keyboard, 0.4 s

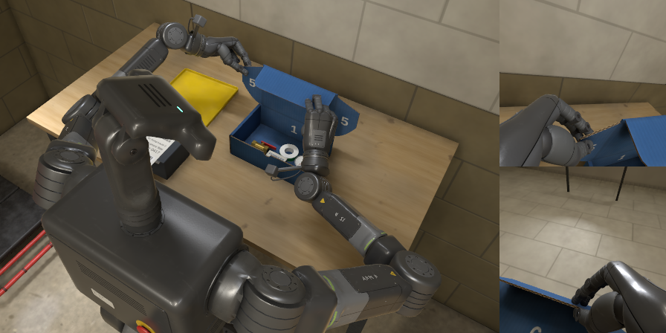R 154 801 871, 4 16 99, 11 -98 16, 2, tips 13 38 124, 23 51 126, 7 57 126, -10 42 56, -22 41 51. L -8 825 1041, 66 61 -43, -54 0 -84, 0, tips 15 -38 124, 24 -51 126, 5 -51 125, -10 -43 56, -22 -42 51. Base. Camera 1870, 0 77 64, 100 0 0

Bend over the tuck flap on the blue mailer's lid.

R> a2 r10 s3 k3 j2 x1 thumb -3 -14 6 index 2 9 3 middle 1 13 5 little -1 0 0 L> index -1 1 0
